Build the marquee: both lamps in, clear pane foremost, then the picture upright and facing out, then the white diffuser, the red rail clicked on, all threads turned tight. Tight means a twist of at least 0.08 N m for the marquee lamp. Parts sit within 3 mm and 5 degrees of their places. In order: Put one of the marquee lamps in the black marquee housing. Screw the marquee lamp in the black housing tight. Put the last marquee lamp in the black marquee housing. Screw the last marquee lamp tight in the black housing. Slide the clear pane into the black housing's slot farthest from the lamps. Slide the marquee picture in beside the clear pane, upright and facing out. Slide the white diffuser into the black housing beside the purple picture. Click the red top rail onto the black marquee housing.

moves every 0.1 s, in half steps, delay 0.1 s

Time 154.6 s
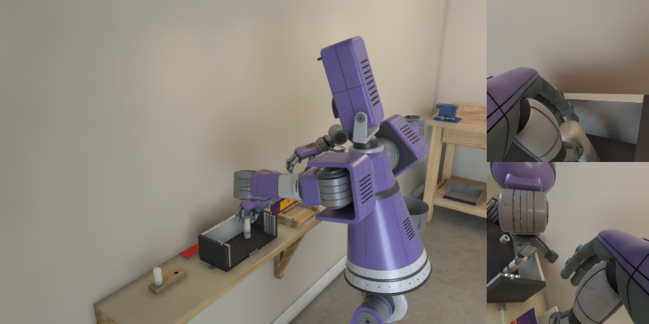C521 R552670661465593514408469476044t515517624i524576625m506576625r490540566e664628664 L499713640480597516596523483021t515472624i524436626m506437625r490460560e498641569

L500502500479602516500r500499497
L500502500481602516500
L500502500481602518500r500499498e467448449
L500502500479600516500e475456454
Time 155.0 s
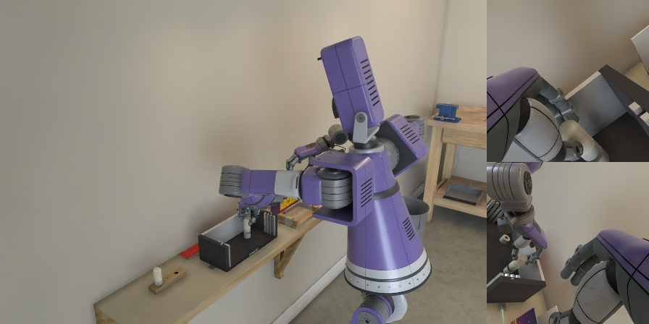C521 R552670661465593514408469476044t515517624i524576625m506576625r490540566e664628664 L499713640480597517554525419021t515472624i524436626m507436626r490459557e490632557

L500502500479602516500r500499499
L500500502481602516500
L500500502481602516500
L500500502481600516500
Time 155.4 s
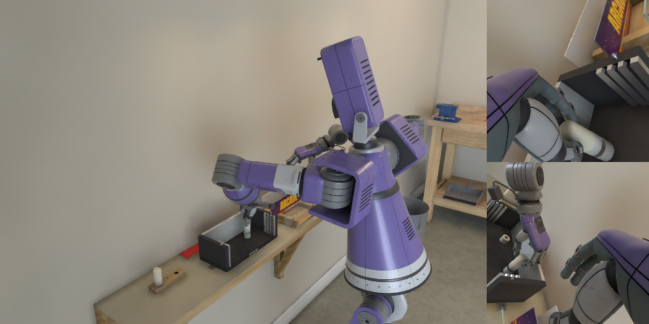C521 R552670661465593514408469476044t515517624i524576625m506576625r490540566e664628664 L499713640480596517479513403020t515472624i524437626m507436625r490458556e489620555

L500500502479600516500e540450566
L502498502479602516500e536484558
L502498500477602517500e525522544
L502500500477600519500e520550537
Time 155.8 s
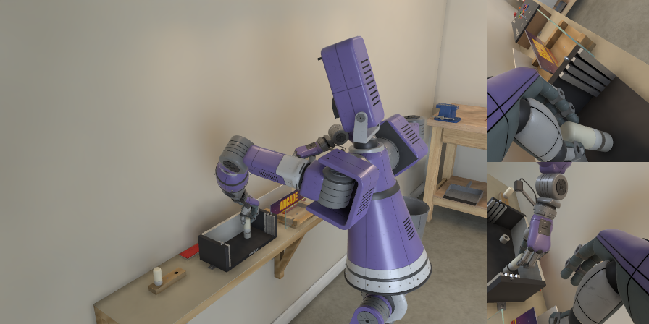C521 R552670661465593514408469476044t515517624i524576625m506576625r490540566e664628664 L499713641480596518417493445021t516473625i524437626m506438625r490458556e495617566

L502500500479600518500e525564542
L500500498479598516500t500488497m500502499r500499499e534568548
L498502498481582516500e540560549
L498502498486562513500
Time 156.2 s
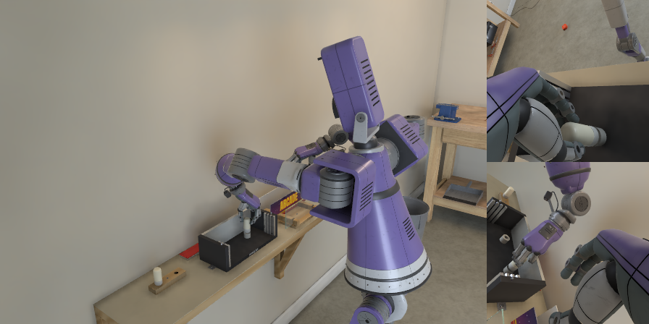C521 R552670661465593514408469476044t515517624i524576625m506576625r490540566e664628664 L499713641481597517403478513021t516473625i524437626m506437624r490457556e502630576

L498502498493532507500e525522522
L498502500496510503500
hold
hold
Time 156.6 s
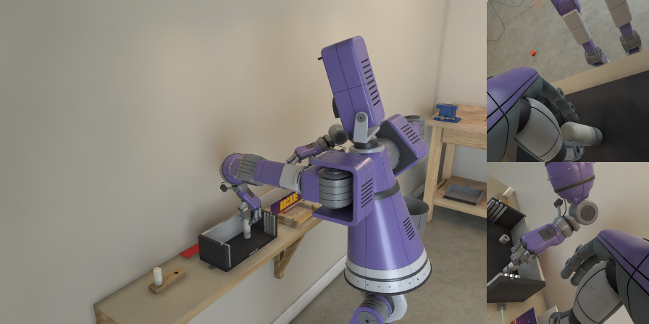C521 R552670661465593514408469476044t515517624i524576625m506576625r490540566e664628664 L499713640481597516407477528021t515473625i524437626m506437625r490457555e506634579

L498502500500500502500t500493498i499505498m500502499
L498502500500502502500t500498500i500501500m500501500
Lt500501500i500499500m500499500e495504495
L500498500t500501500i500499500m500498500
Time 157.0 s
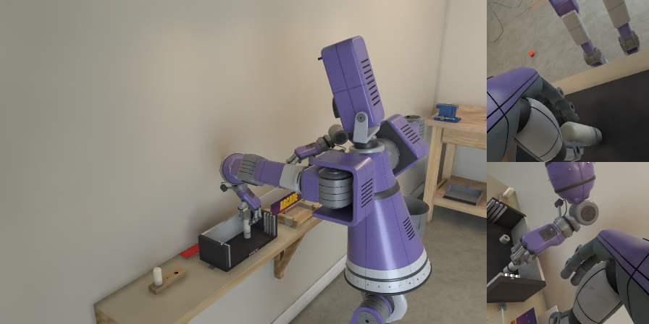C521 R552670661465593514408469476044t515517624i524576625m506576625r490540566e664628664 L499713640480597516407476529023t515474625i525435626m506436625r490457555e506634579

L500486500504486497500t500502500i500498500m500498500
L500472500507466495500t500503500i500497500m500497500
L500478500512438489500t500505500i500493500m500495500r500501502
L500492500518416486500t500503500i499494500m500495501r500502506
